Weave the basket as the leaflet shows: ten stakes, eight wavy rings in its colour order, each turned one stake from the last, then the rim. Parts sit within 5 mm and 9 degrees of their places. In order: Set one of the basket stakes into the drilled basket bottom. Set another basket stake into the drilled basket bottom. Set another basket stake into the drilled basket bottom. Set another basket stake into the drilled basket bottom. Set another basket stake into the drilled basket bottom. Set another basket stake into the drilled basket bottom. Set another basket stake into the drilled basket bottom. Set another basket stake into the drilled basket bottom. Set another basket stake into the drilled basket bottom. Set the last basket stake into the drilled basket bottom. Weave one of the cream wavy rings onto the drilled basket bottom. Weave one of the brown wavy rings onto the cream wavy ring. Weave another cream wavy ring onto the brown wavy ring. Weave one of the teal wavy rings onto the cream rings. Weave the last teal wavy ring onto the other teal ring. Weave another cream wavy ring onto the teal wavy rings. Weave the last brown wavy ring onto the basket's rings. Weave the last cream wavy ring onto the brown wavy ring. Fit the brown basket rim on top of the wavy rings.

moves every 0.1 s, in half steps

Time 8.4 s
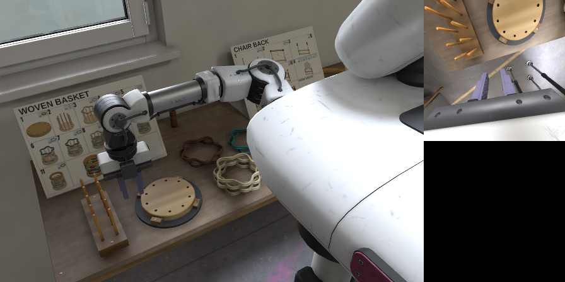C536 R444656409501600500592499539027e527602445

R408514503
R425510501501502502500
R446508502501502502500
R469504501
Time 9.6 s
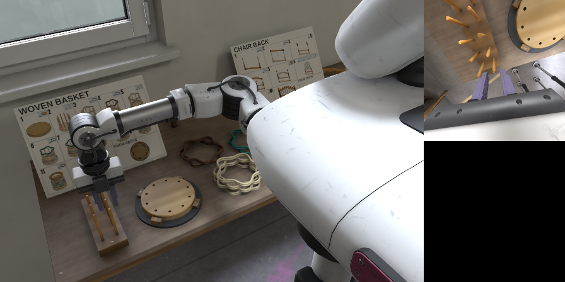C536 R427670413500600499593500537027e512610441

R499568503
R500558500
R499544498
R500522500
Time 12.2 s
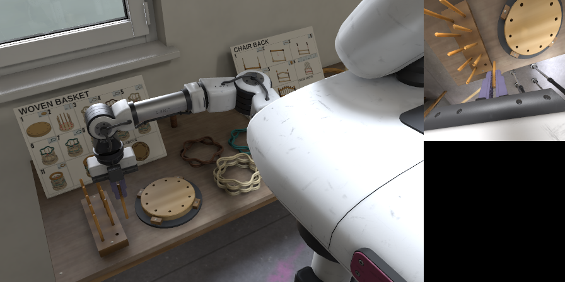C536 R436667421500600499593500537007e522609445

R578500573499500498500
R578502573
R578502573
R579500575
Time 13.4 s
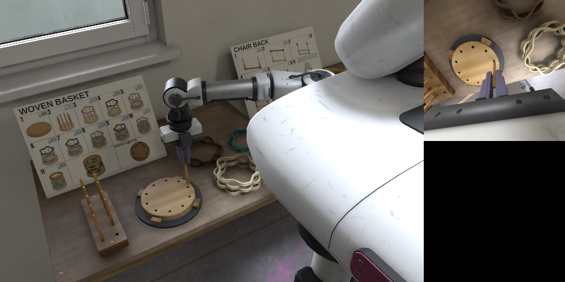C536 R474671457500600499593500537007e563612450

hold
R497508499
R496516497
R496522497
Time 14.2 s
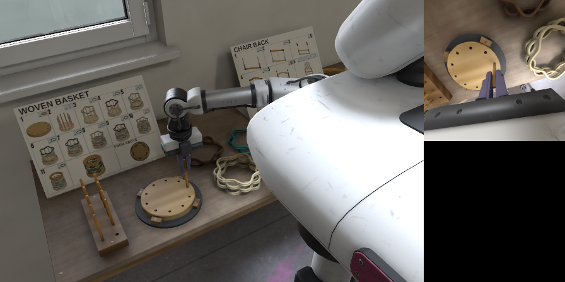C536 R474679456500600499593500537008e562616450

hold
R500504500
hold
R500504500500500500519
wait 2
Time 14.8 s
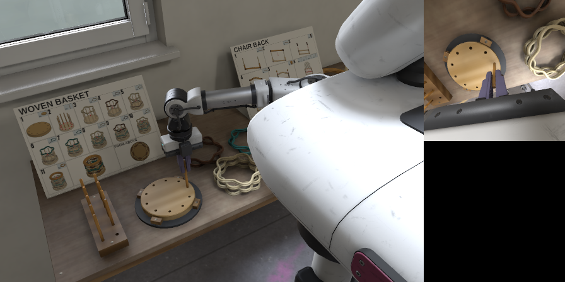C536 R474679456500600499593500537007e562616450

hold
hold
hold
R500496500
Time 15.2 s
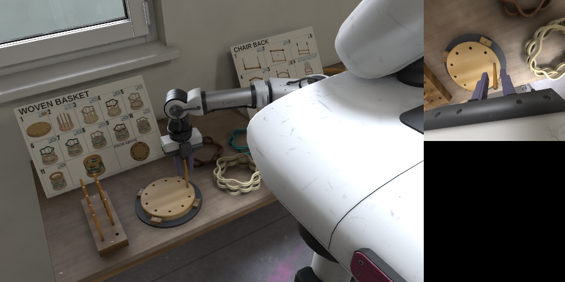C536 R473679456500600499593500537026e562616450

R500480500
R500460500
R497440499
R494430497
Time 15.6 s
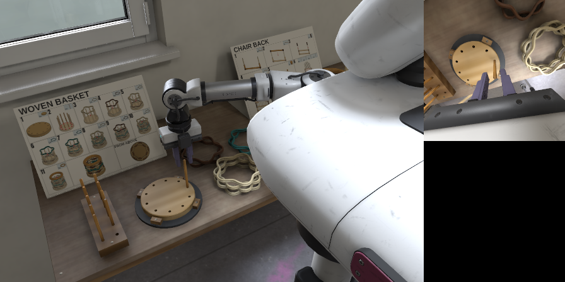C536 R473669456500600499593500537026e562612450

R476442490
R457464480
R434484468
R419494461
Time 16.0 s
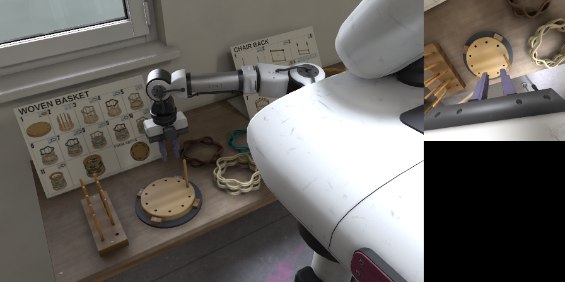C536 R465663452500600499593500538026e554608450

R409500457
R407500456
R407500456
R407500456
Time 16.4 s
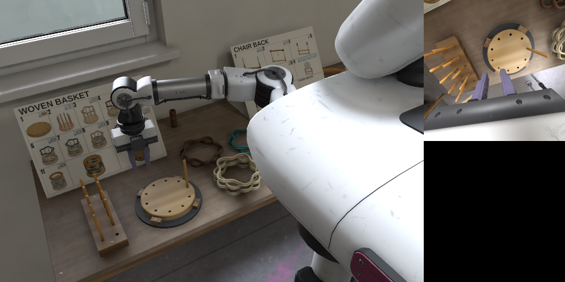C536 R442662442501600499593500538026e533608448

R407500456
R409500457
R416504460499500503500
R426514466
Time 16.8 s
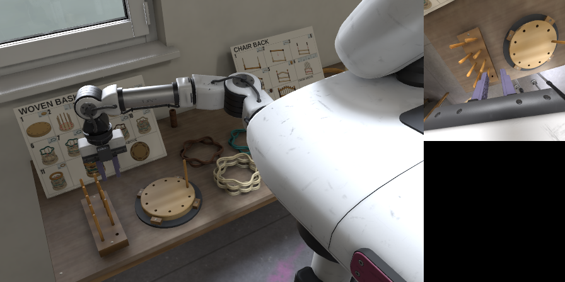C536 R424663433501600498593500537026e514609442

R448532476501500502500
R469550485
R485562494
R495564498
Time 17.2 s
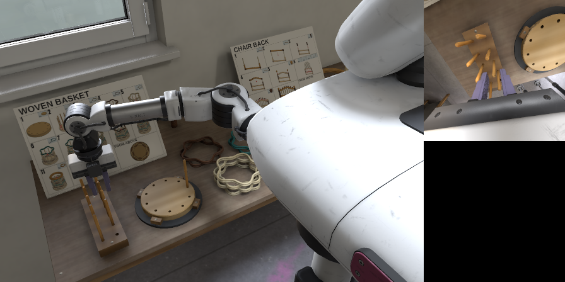C536 R418674431501600499593500537026e506614439

R499556498
R502542499
R502522499
R500506500
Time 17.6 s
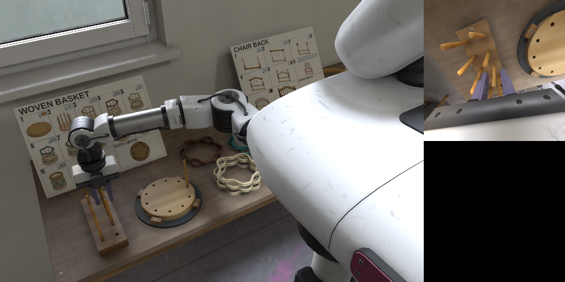C536 R418682430500600499593500537026e506618439

hold
hold
R500500500500500500474
hold
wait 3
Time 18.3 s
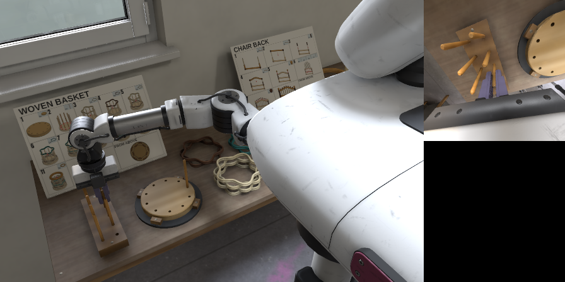C536 R418682430500600499593500537008e506618439

hold
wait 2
R500490500
R500470500
R503450501
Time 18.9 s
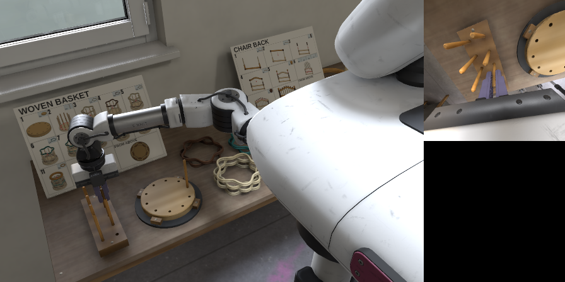C536 R418679430500600499593500537007e506617439

R506436503
R522442506
R541460512
R565482519
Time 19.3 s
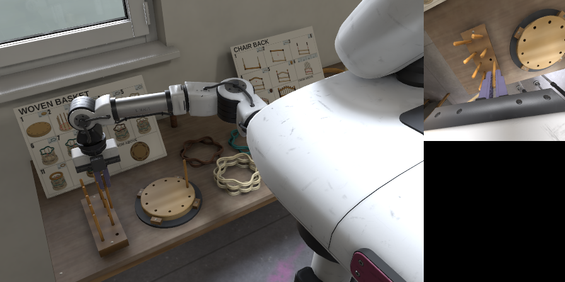C536 R422668431500600499593501537007e511611441

R584494524
R595498527
R600500527
R600502527
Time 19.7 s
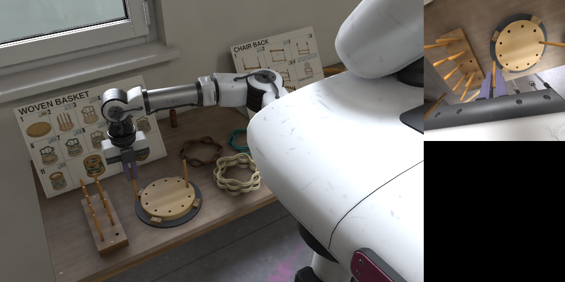C536 R442666437499600499593501538007e531609448

R600502527
R601500529
R601500529
R592504525
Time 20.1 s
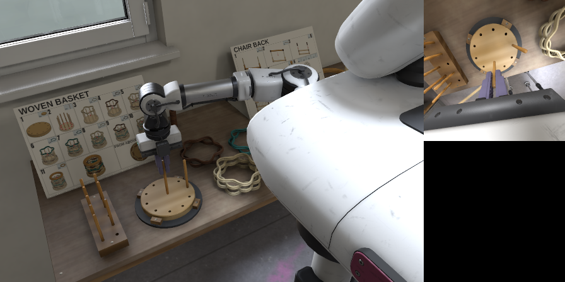C536 R463667443499600499593501537007e552609450

R575508520499500498500
R553516516
R530526508
R513526502
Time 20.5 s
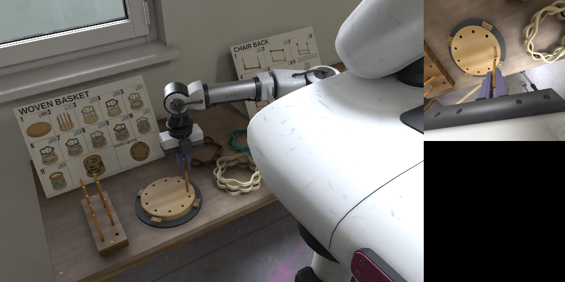C536 R475670446500600499593501537007e564610449

hold
R501502502
hold
hold
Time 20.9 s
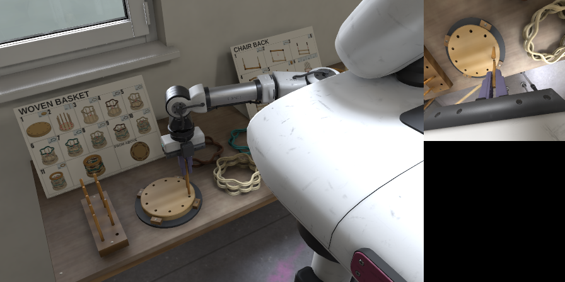C536 R476671446500600499593500537007e565611449

R498508501
R499516503
R499524503
R500526500
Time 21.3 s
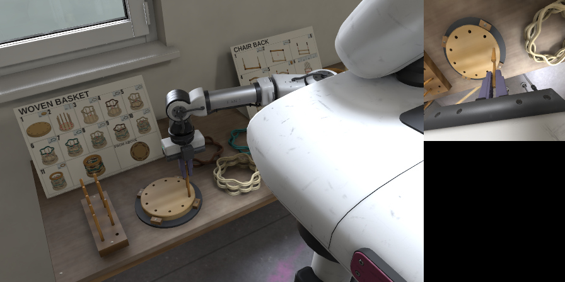C536 R475675446500600499593501537007e565612450

R500526500
R500524500
R500514500
hold
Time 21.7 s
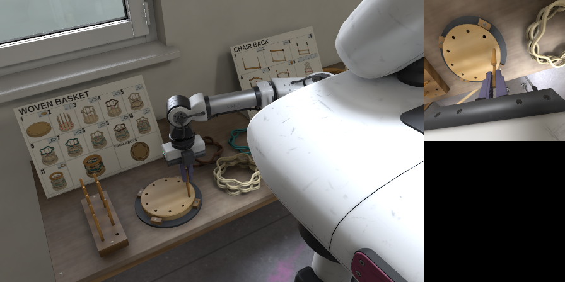C536 R475678446500600499593500537007e564614450

hold
R500504500499500498519
hold
hold
hold
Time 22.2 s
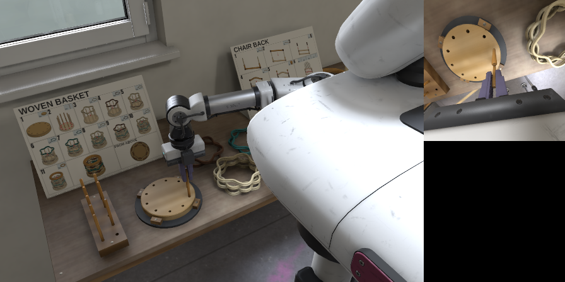C536 R475679446501600499593500537014e564614450

hold
hold
R500496500
R500478500
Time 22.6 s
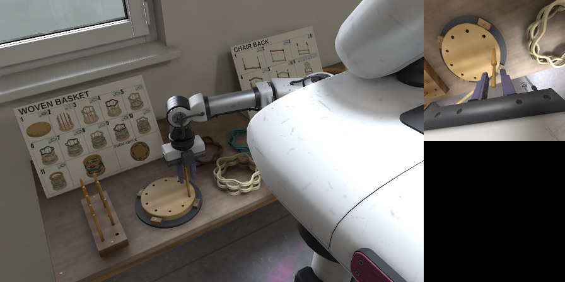C536 R475679446501600499593500537026e564614450

R500456500
R496436497
R488430495
R469444485
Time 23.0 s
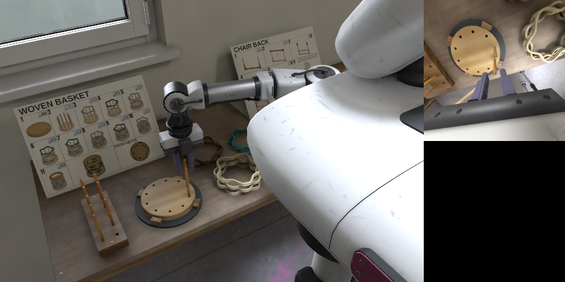C536 R475667446501600499593500537026e563609449

R444468474
R421488461
R407498456501500502500
R400500453
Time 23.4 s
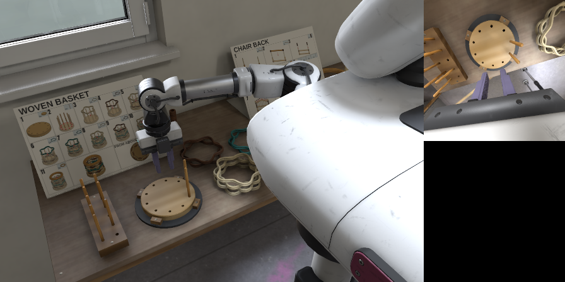C536 R459662438501600499593500538026e547606449

R400500453
R400500453
R400500453
R405502452
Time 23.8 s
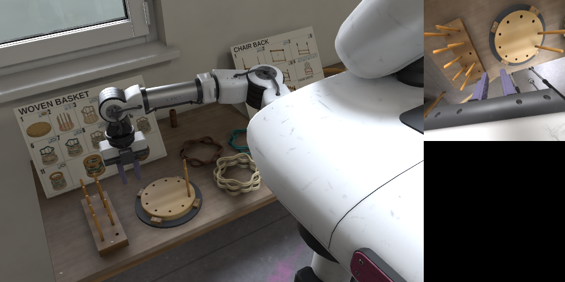C536 R438662429501600499593500538026e525606445

R412508457
R434526468
R457548480
R480564493
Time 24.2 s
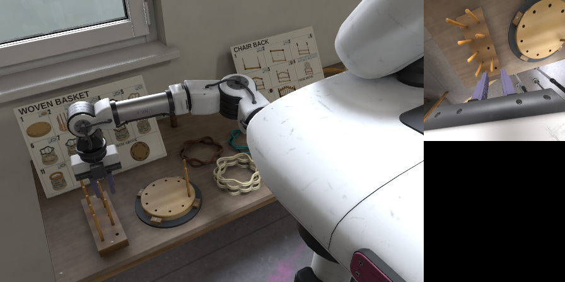C536 R423668422501600499593500537026e510610440

R495568498
R500560500
R502546499
R502526499
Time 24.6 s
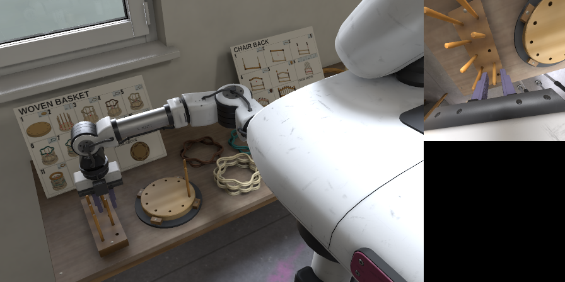C536 R422681421501600499593500537026e509616441

hold
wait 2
R500500500500500500474
hold
hold
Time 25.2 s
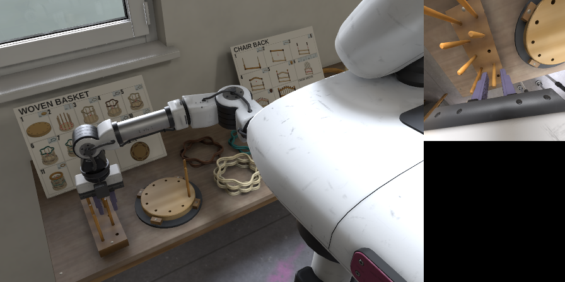C536 R422682421500600499593500537026e509616441

hold
hold
hold
hold
hold
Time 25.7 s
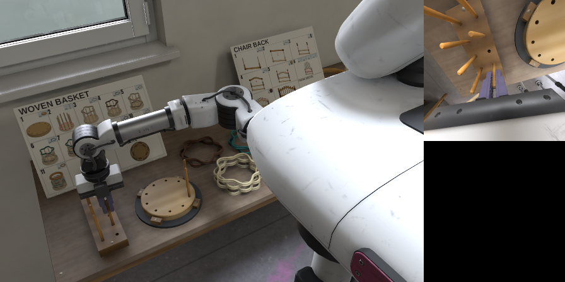C536 R422682421500600499593500537007e509616441

R500488500
R500470500
R501450502
R503436505
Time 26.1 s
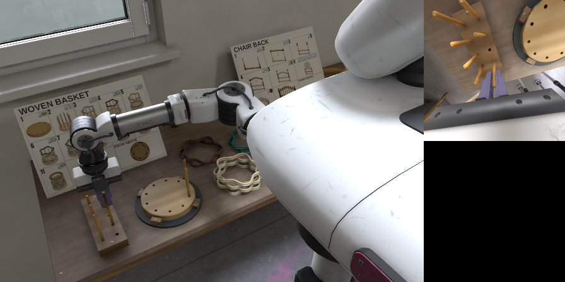C536 R422674421500600499593500538007e509613441

R516440516
R532460533
R550482548
R564494561
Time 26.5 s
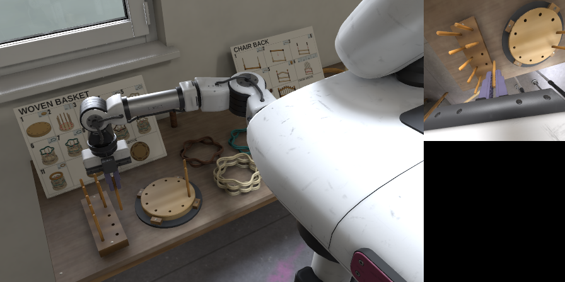C536 R431667429500600499593500538007e517609443

R571498570
R575500573
R575502573
R575502573
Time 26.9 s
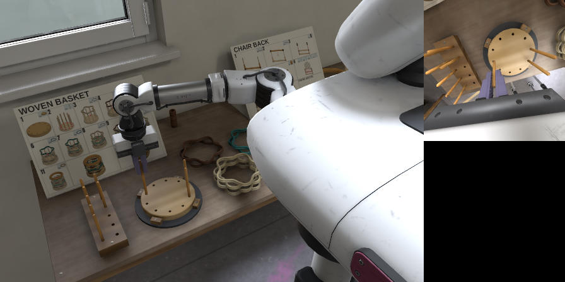C536 R447667444500600499593501538007e534609448

R575500573
R575500573
R569502567
R557508557
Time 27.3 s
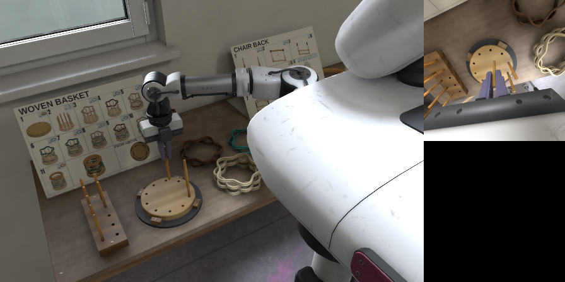C536 R462667459500600499593501538007e549609450

R540516539
R523526521
R509524509
R502512503
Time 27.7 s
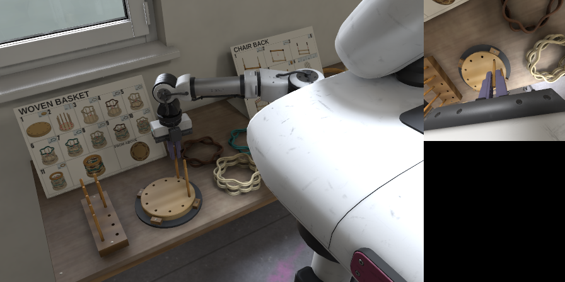C536 R466671463500600499593501537007e555612450

hold
R500500500
hold
R499504498
R499512498
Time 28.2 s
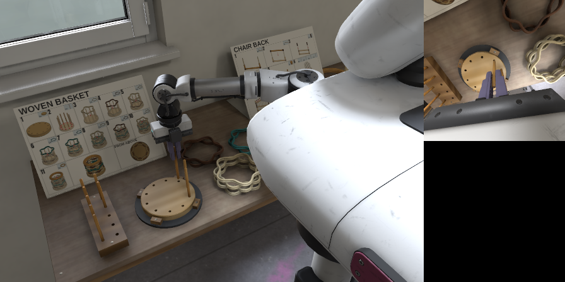C536 R466672463500600499593501537007e555612450

R499520498
R499526498
R500526500
R500526500
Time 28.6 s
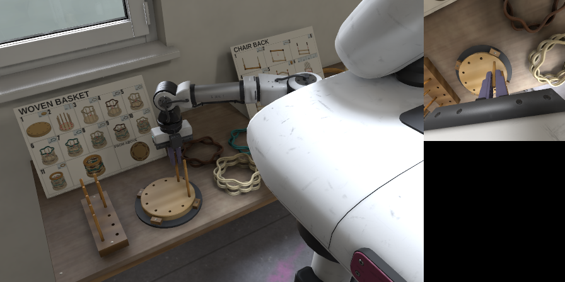C536 R466677463500600499593500538007e554614451

R500520500
hold
hold
hold
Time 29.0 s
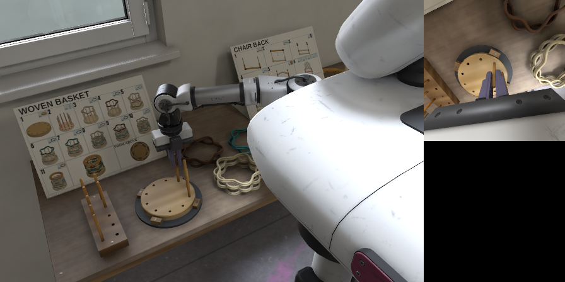C536 R466679463500600499593500537007e554615451

hold
R500504500499500498519
hold
hold
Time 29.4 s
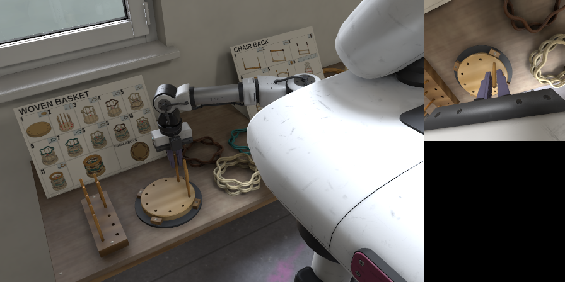C536 R466679463501600499593500538020e554615451

hold
hold
hold
R500488500
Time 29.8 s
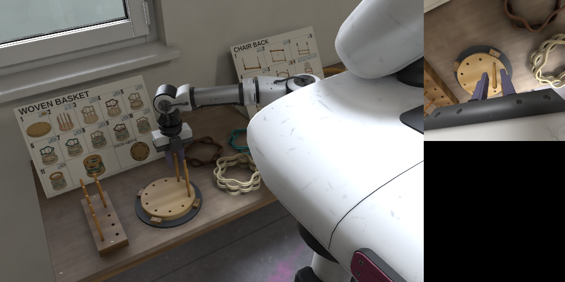C536 R466679463501600499593500538026e554616451

R500468500
R497444499
R495428498
R479434491
